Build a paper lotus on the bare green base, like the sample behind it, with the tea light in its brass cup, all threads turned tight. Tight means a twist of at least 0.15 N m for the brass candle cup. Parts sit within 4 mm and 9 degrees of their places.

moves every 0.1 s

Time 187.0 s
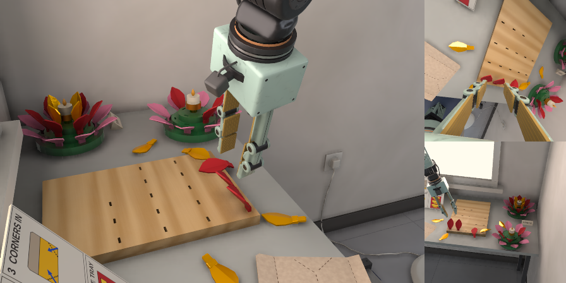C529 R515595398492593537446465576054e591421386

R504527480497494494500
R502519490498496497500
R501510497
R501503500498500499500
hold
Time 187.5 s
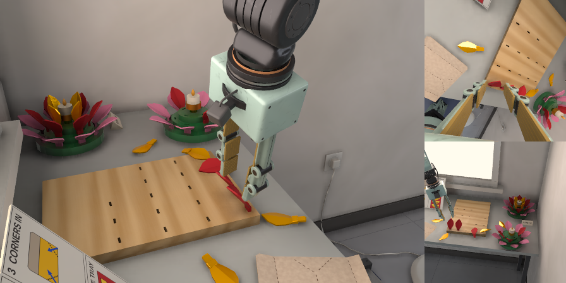C529 R516602395495594535441469574054e586426383

hold
hold
hold
hold
R500505501
R499510503
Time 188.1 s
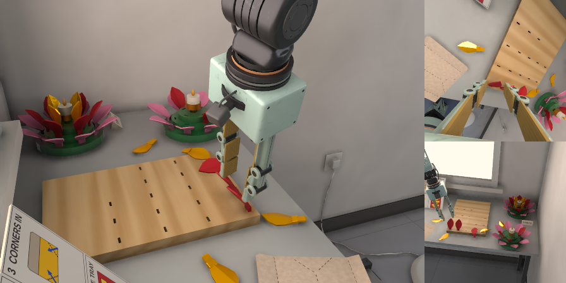C529 R516603395495594534441469575054e585426383

R499515505
R499517505
R499514504
R500509503
R500504502
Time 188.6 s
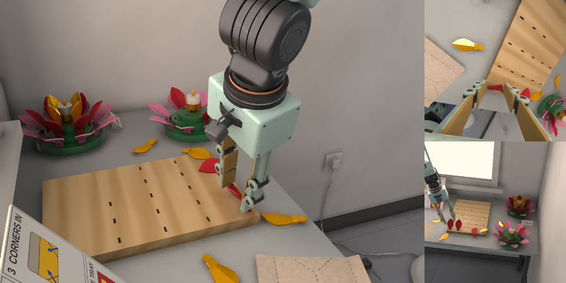C529 R516610397495594534441469575054e580430383

hold
hold
R500499500500500500491
hold
hold
hold
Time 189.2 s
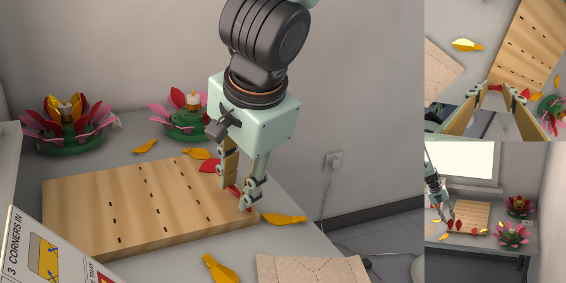C529 R516610397495594534441469575045e579430383

hold
R500496500
R500491500
R501484500
R500481500
R500482500
